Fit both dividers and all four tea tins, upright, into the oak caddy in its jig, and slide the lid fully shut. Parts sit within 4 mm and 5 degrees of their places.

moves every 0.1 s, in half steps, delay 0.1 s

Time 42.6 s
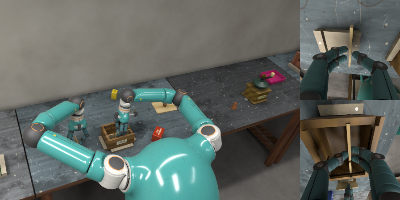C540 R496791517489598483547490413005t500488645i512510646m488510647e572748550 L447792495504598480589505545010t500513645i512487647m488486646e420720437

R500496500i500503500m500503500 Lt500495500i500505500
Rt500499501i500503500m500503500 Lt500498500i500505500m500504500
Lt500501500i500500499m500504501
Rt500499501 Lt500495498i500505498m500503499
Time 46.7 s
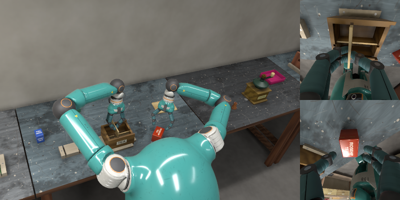C540 R552786533489593464595500469062t500460645i512539647m488539647e631749548 L491777515504598481589505545000t500508645i512491647m488491646e440713469

L501514498
hold
hold
hold
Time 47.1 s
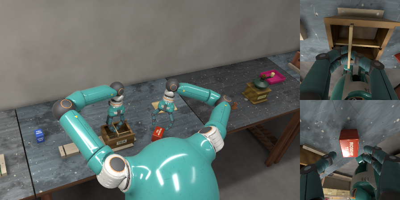C540 R552786533489593464595500469062t500460645i512539647m488539647e631749548 L491780515504598481589505545000t500508645i512491647m488491646e439715470

L501502502499500504500
L503502503498500506500
L501502502
L499500502499500502500
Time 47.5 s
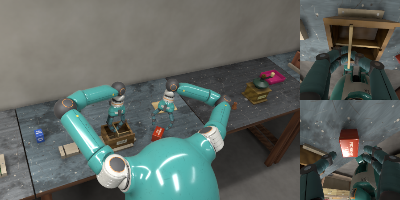C540 R552786533489593464595500469062t500460645i512539647m488539647e631749548 L492780515502598481589507545000t500508645i512491647m488491646e441715471

hold
L500500500
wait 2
L499502498501500498500
L499504498501500496500
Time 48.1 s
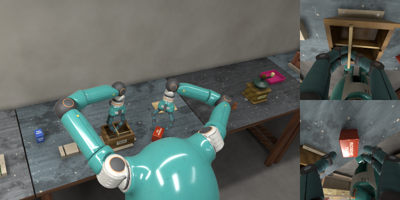C540 R552786533489593464595500469062t500460645i512539647m488539647e631749548 L492781515501598481589508545000t500508645i512491647m488491646e441715471

L499504498
hold
hold
hold
hold
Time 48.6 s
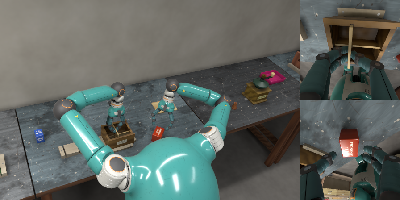C540 R552786533489593464595500469062t500460645i512539647m488539647e631749548 L491781515503598481589506545000t500508645i512491647m488491646e440715470

L499498502
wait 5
Lt500476486m500520490
hold
hold
L500506500
L500512500
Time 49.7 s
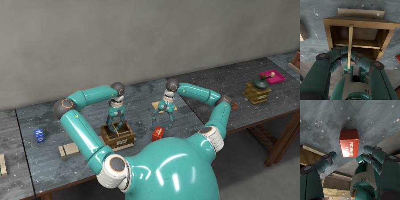C540 R552786533489593464595500469062t500460645i512539647m488539647e631749548 L491781515503598481589506545000t500508645i512491647m488491646e440715471

L500510500
hold
hold
L501508498
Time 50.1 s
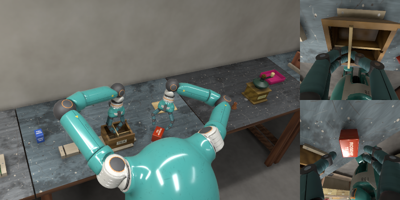C540 R552786533489593464595500469062t500460645i512539647m488539647e631749548 L491783515503598481589506545000t500508645i512491647m488491646e440716471

L501516498
L501520498
L500518500
L500518500
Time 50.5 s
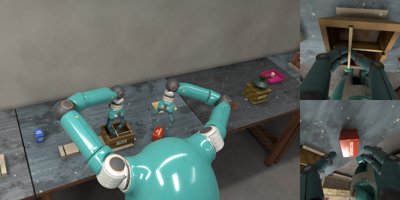C540 R552786533489593464595500469062t500460645i512539647m488539647e631749548 L491786515503598481589506545000t500508645i512491647m488491646e440717471

L500516500
L500512500
hold
hold
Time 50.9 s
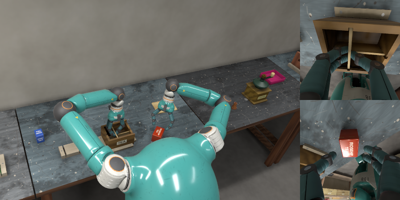C540 R552786533489593464595500469062t500460645i512539647m488539647e631749548 L491788515503598481589506545000t500508645i512491647m488491646e440719472

R499510496 L500500500t500482490i500517492m500515492
R496520493 L500498500t500494497i500506498m500505498
R493530488 L500496500t500501500i500499500m500499500
R492536485t500504500i500496500m500496500 L500492500t500502500i500498500m500498500
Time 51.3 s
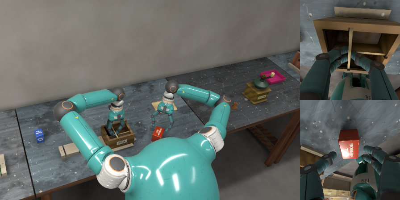C540 R552789532489593464595500469062t500460645i512539647m488539647e631750548 L491788515503598481589506545001t500509645i512491647m488490646e440719472

R494532486t500505500i500495500m500495500 L500486500t500503500i500497500m500497500e502488499
R497524489t500505500i500495500m500495500 L500480500t500503500i500496500m500496500e503482497
R498512493t500505500i500495500m500495500 L502476501506500500500m500497500
Rt500505500i500495500m500495500 L504474501512500501500t500503500m500499500
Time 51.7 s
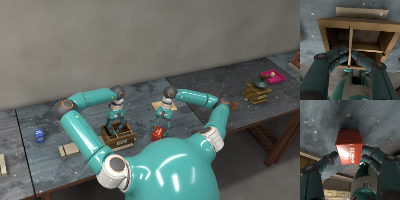C540 R551795529489593464595500469053t500464645i512534647m488535647e630754548 L492785515503598482589506545008t500512645i512487647m488487646e440717471

R500502500t500505500i500495500m500495500 L506484500518500501500
Rt500501500i500495500m500495500 L510496501523500500500t500502500
Rt500506499i500495499m500496499 L508502500520500502500m500500501
Rt500517495i500488497m500488497 L504502499514500502500t500501500
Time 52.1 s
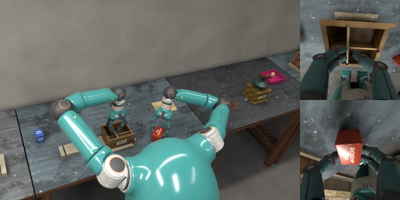C540 R551796529489593464595500469047t500466646i512531647m488531647e630754548 L493782515501600496589501546012t500514645i512486647m488486646e438714468

Rt500528491i500481495m500481495 Lm500499500
Rt500529490i500479494m500479494 L500500500
Rt500529490i500478494m500478494
hold
Ri500477493 Lt500496500i500505499m500504500
L500502500t500495500i500506499
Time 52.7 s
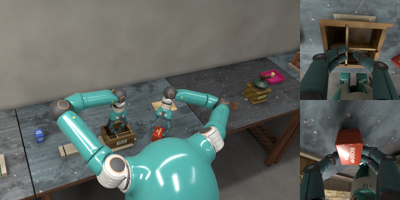C540 R551796529489593464595500469044t500469645i512530647m488530646e630754548 L493782515501600500589499546013t500515645i512486647m488485646e437713466

L500506500m500504500
L500512500t500495500i500505500m500504500
L500518500t500495500i500504500m500504500
L500524500i500504500m500504500
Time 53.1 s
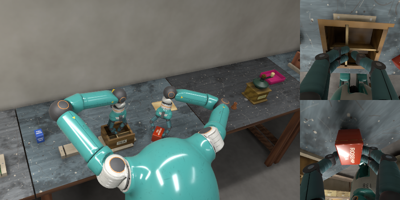C540 R551796529489593464595500469044t500469645i512530647m488530646e630754548 L493784515501600500589499546003t500510645i512491646m488490646e437714467

L501526498t500497500i500503500m500504500
L501526498t500499500i500501500m500500501
L500522500t500493497i500505498m500504498
L500514500t500484492i500512494m500511495
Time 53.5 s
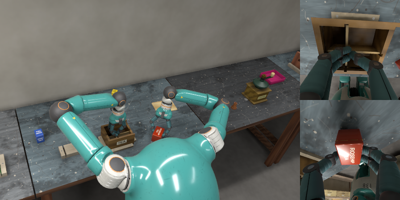C540 R551796529489593464595500469044t500469645i512530647m488530646e630754548 L493789515501600500589499546000t500506645i512495646m488494646e437716467

Lt500477486i500519490m500518490
Lt500478486i500519490m500518491
Lm500517491
Lt500487492i500513493m500512494
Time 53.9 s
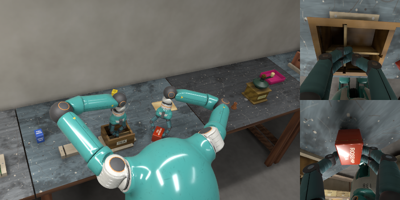C540 R551796529489593464595500469044t500469645i512530647m488530646e630754548 L494789516501600500589499546000t500499642i512498645m488497645e437717468

L498510499t500494496i500507496m500506497
L498512499t500500499i500502499m500501500
L499516498t500506502i500498501m500497501
L499520498
Lt500498499i500505498m500503499
L497520497t500489494i500512494m500511495
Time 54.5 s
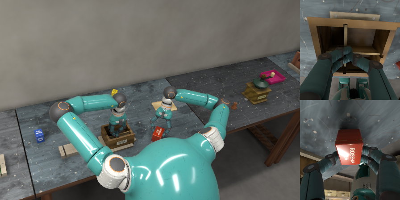C540 R551796529489593464595500469044t500469645i512530647m488530646e630754548 L494790515501600501589499546000t500500641i512497645m488496645e437717468

L496516499t500484490i500516491m500515492
L495508496
L495504496t500486491i500514492m500513493
L496502499t500488492i500512494m500511495
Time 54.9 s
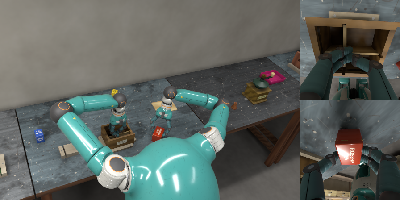C540 R551796529489593464595500469044t500469645i512530647m488530646e630754548 L494790515501600500589499546000t500499639i512499644m488498644e437717468

Lt500494495i500507496m500506497
Lt500499499i500502500m500501500
Lt500505502i500497502m500496502
R500498500t500527491i500479494m500479494 L498500499t500508503i500494503m500493503
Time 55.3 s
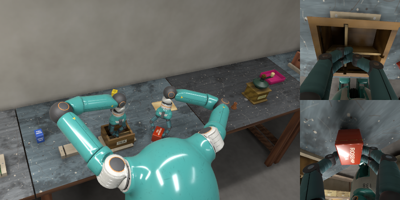C540 R551796529489593464595500469044t500469645i512530647m488530646e630754548 L493790515501600500589499546000t500500639i512498645m488497644e437717468

R500488500t500524492i500481495m500481495 L498490499
R496472501500502500500t500523493i500482495m500483495 L498474499
R480450498500510500500t500521494i500483496m500484496 L497444503e503468490
R459432496500520500500i500484496 L488426511501498502500t500498500i500502499m500501499
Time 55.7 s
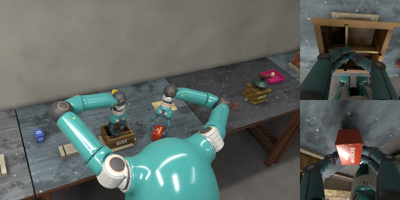C540 R550792529488593465594500467044t500469645i512530647m488530646e630753548 L493786515501600500589499546000t500507642i512493647m488492647e437716467

R433422495498532499500t500520494m500485496 L456442537505492506500t500504501i500496500m500497500
R410424494498540499500i500485496 L421474564508486509500t500516503i500484501m500485501
R392436493500544500500t500519495m500485497 L400496579511482512500t500525503i500477501m500478501
R381452492500544500500 L396502584513480514500t500522502i500479500m500480500e501508504
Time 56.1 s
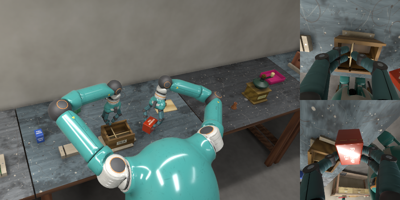C540 R534776528480593469584499445045t500469645i512531647m488530646e618747552 L482776525496600504585501552012t500515644i512486647m488485647e437711465

R378466491499544502500m500486497 L398504583513480514500t500513501m500488500e505506512
R379476492499544502500 L398504583513482512500t500505500e509510517
R392492493499540502500t500518495 L398508583513482512500t500501500i500498500m500499500e513514520
R410504494499536502500 L396504584515482513500e517516526
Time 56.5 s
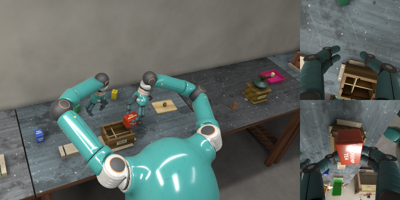C540 R508769527471593476562499421045t500469645i512531647m488531647e595742555 L460777543487599511577503564045t500532645i512470647m488470647e438713467

R445514496499526502500 L400502583517482513500t500499500i500501499e520526533
R477520500501516502500 L403506582517482511500e524532538
R496516501 L415522571516484511500e527532537
R500506500500502500500 L433528557514486510500e525532528
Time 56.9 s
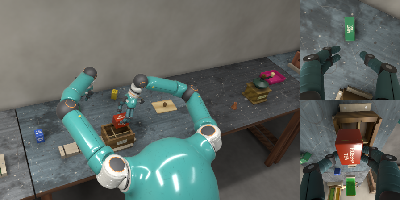C540 R497772526467593482548500412045t500469645i512531647m488531647e584742554 L438778560478596519567501575044t500531645i512470646m488470647e442719474

L458534536510490507500
R500500500 L482528518507494504500
L494516507
hold
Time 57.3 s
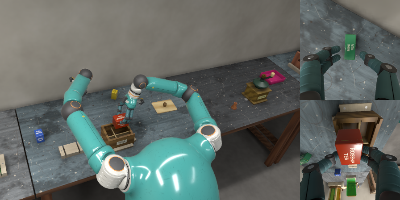C540 R497773526467593482547500412045t500469645i512531647m488531647e584742554 L430784567472593522561499579044t500531645i512471646m488470647e446724479

hold
hold
R502508501 L498512501
R502516501 L494522505
R502524501500502500500 L491532508
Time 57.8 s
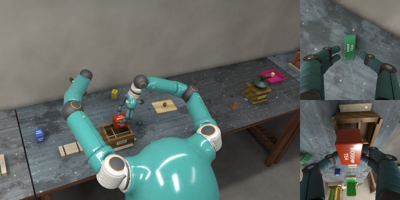C540 R497773526467593482547500412045t500469645i512531647m488531647e585743554 L430785567472593523561499579044t500531645i512471646m488470647e446725479

R502530501 L489534509t500496500i500503500m500505499
R500536500 L489532507t500495500i500504500m500506499
R500538500t500514497i500489498m500489498 L492524506
R501532498t500505499i500496499m500496499 L497512503t500495500i500504500m500505500
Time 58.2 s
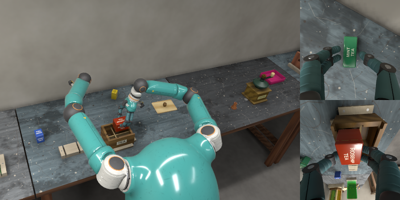C540 R498780526467593482547500412045t500469645i512531647m488531647e586746554 L428792569472593522561499579039t500528645i512472646m488473646e447730481

R500524500t500499500i500501500m500501500 Lt500495500i500504500m500504500
R500510500t500498500i500502500m500502500 Lm500504500
R500500500t500497500i500503500m500503500 Lt500498500i500504500m500504500
R500496500t500496500i500504500m500504500 Lt500501500i500504500m500499500
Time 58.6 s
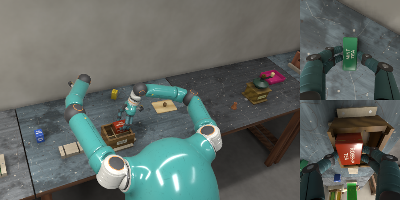C540 R498785526467593482547500412048t500467645i512532647m488532647e587749553 L427794569472593523561499579030t500524645i512476646m488477646e447731481

R500494500t500495500i500504500m500505500 Lt500494498i500503499m500504499
Rt500497500m500503500 L500502500t500486496i500507498m500509498
Rm500502500 Lt500481493i500511497m500513496
Li500511497
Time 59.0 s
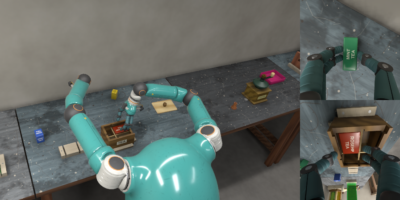C540 R498784526467593482547500412057t500462645i512536647m488536647e587749553 L427794569472593523561499579028t500523645i512478646m488478646e447731481

Li500513496m500514495
R500498500 L500498500
R500488500 L500488500500502500500
R499476504502496501500t500504500i500496500m500496500 L502472499502504501500
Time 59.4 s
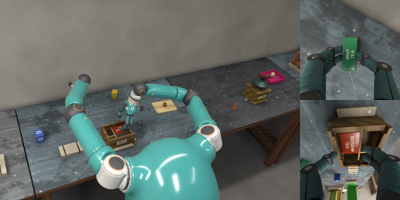C540 R498784526467593482547500412057t500462645i512537647m488537647e587749553 L427794569472593523561499579027t500521645i512478646m488478646e447731481

R499470518507486504500i500497500m500497500 L514452489502514501500
R499474533512474508500t500503500i500497500m500497500 L530438477500528500500
R498484549518464509500t500505499i500496499m500496499 L546434465498542499500
R495496559524458511500t500511498i500491499m500491499 L556440458498552499500
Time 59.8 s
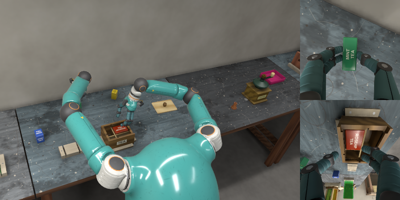C540 R497778530466593483555505417052t500465645i512534647m488534647e587746554 L430785567474593526570499572027t500521645i512478646m488478646e443725477

R495502561526454512500t500503500i500497500m500498500 L562452452498554499500
R496504562526454512500t500497501i500501501m500501501 L570464448498556499500
R496504563526454510500 L575474445498556499500
R496506563526452510500i500503500 L577480445499556498500
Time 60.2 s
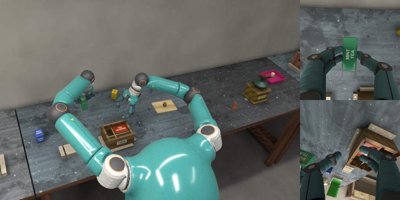C540 R496778543463592487578524442042t500470645i512529646m488530646e589746554 L444774557486593534592500539027t500521645i512478646m488478646e434717464

R496504563528452510500m500501500 L577486444499556498500
R496504563528454510500 L578490442498556499500e484486464
R496504563529454508500 L580490440498556499500
R496504563529454507500 L580488442498556499500
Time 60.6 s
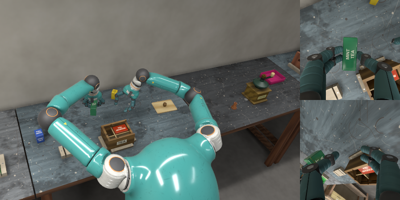C540 R495779557459591492590538478049t500466646i512532647m488532647e590746554 L461770544501593537600500498027t500521645i512478646m488478646e429714455

R494504563529454507500 L580490442498556499500
R494504563529454507500 L580490442498556499500
R496504562531454507500 L580490442498556499500
R496504562531454507500 L580492442498556499500
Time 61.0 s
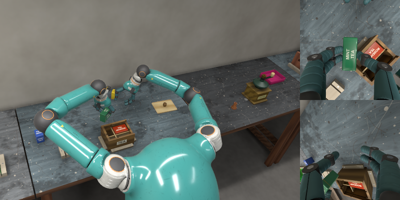C540 R494780571457590496588543517049t500466646i512532647m488532647e589746554 L478768532515593533590501457027t500521645i512478646m488478646e427713451

R496504563530454505500 L579494444498554499500e501496502
R494504563530454505500 L576496447501554498500e507496511
R495502561532454505500 L564502454501548498500
R496504562534456504500 L548512464498540499500
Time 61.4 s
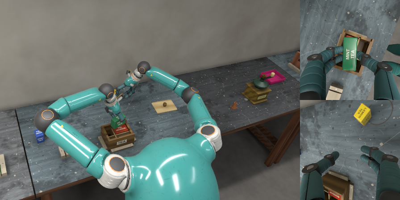C540 R493781584453588500574539555049t500466646i512532647m488532647e586745554 L495766519527593524565501424027t500521645i512478646m488478646e427713451

R495506561533456501500 L527516481500530500500
R493508560533456501500 L511518493500518500500
R489512553533456501500 L502512499498508499500
R487518544533458501500
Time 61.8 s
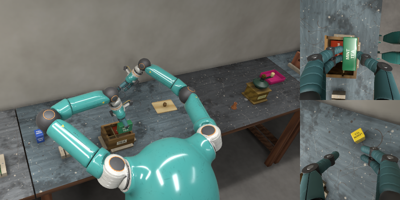C540 R491782598450587505550524583049t500466646i512532647m488532647e580744553 L502770514531593517546501411027t500521645i512478646m488478646e428716454

R487522531531462501500
R486524521525468501500
R486520511518478501500
R489514503511486499500
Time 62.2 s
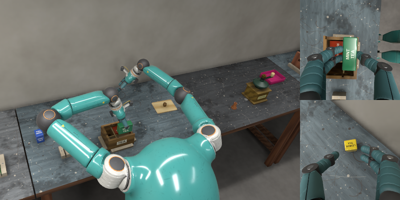C540 R489786605448585508524505597049t500466646i512532647m488532647e574745551 L502770514532593516545500411027t500521645i512478646m488478646e428716454

R496508501506494500500
hold
hold
hold
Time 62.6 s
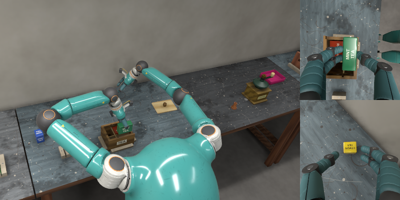C540 R487788605447584510517500598049t500466646i512532647m488532647e573746550 L502770514532593516545500411027t500521645i512478646m488478646e428716454

R496508501 L498506499
R489518503 L499516498
R482528503 L501526498
R478532504t500504500i500496500m500495500 L500532500
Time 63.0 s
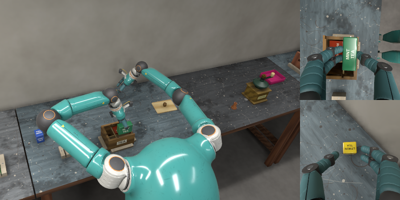C540 R486790606447584510517500598049t500466646i512532647m488532647e572747550 L502772514532593516545500411027t500521645i512478646m488478646e428717454

R480530504t500505500i500495500 L500536500
R485520502t500505500m500495500 L500538500t500488496i500510497m500511497
R493510502t500505500i500495500m500494500 L501532498t500496499i500504499m500504499
Rt500505500i500495500m500494500 L501522498t500501500i500499500m500499500e498504499
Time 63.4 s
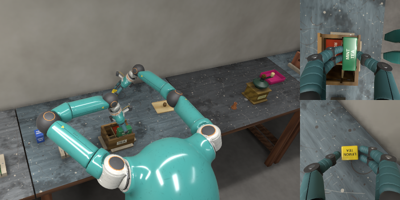C540 R482796606447584509517500598041t500470646i512529647m488528647e564748547 L502779514532593516545500411027t500521645i512478646m488478646e427721455

R500500500t500505500i500495500m500494500 Lt500502500i500498500m500498500
Rt500501500i500495500m500499500 Lt500503500i500496500m500497500
Rt500504499i500498500m500496499 L500496500t500503500i500496500m500496500
Rt500511496i500493498m500492497 Lt500503500i500498500
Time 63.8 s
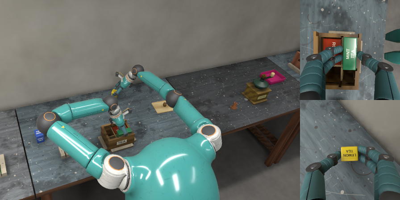C540 R482796607447584510518500598034t500473646i512525647m488525647e564748546 L502782514532593516545500411032t500524645i512476646m488476647e427721455

Rt500518494i500489496m500487496 Lt500503500i500498500
Rt500519494i500487496m500486496 L500498500
Rt500518494m500486496
Ri500487496 Lt500501500
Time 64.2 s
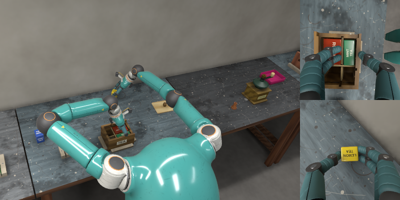C540 R482797607447584510517500598032t500475645i512524646m488524647e564748546 L502782514532593516545500411038t500528645i512473646m488473647e427721455

R500498500 L500498500
R500486500 L499488502
R501472496500502500500 L496478501500498500500t500504500i500496500m500496500
R501454484500506500500 L478474498498490501500t500505500i500495500m500495500
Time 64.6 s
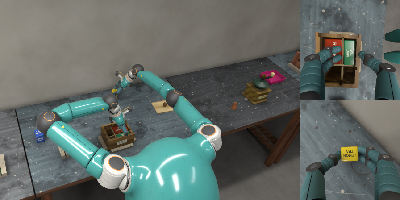C540 R482795606447584510518500598032t500475645i512524646m488524647e564747546 L502780514532593517545500411039t500529645i512472646m488473647e427720455

R503444468500510500500 L457474496496484501500
R503438449500516500500 L437478494493476502500
R504442430500522500500 L419490493491468503500
R505446414499524502500 L409498492489462503500
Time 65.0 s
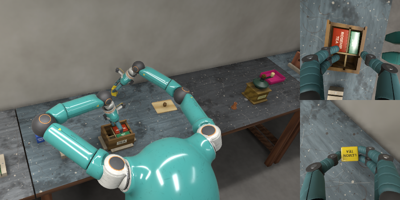C540 R482783598448584515527499596032t500475645i512524646m488524647e574745551 L492775513528594517558498418048t500533645i512468646m488468647e425718449

R506456395498526501500e530490511 L395502490489458503500e482492442
R507466377498530499500e529486507 L382502490488454505500e485490439
R506476366499532502500 L376502490490450505500e488492442
R507486364498532501500 L376504489490448505500
